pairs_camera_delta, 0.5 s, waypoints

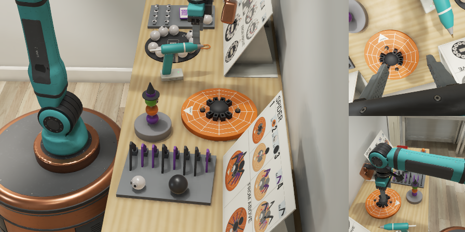R 75 -261 1816, 4 76 65, 16 -64 75, 69. Camera 2042, -3 -76 -65

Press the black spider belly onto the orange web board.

position x=-25 y=+111 z=-122 rotation rx=-6.0 ry=+22.1 rz=-25.1
